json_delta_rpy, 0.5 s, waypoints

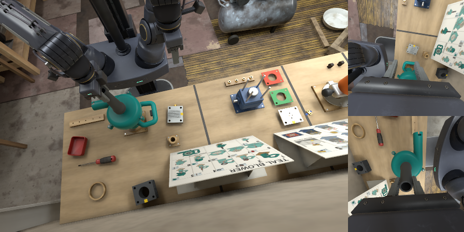R 370 -5 349, 0 0 -100, -100 0 0, 32. L 306 268 402, 0 0 -100, 100 5 0, 46. Base. Camera 714 242 888, -36 -3 -93, 19 98 -10

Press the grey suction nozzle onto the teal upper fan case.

{"right": {"position": {"x": 0.9, "y": 0.3, "z": -15.9}, "rotation": {"roll": -0.1, "pitch": 0.0, "yaw": 0.0}, "grip": 0.21}, "left": {"position": {"x": -0.1, "y": -0.1, "z": 0.1}}, "base": {"forward": 0.2, "left": 0.2, "turn_left": 0.0}}
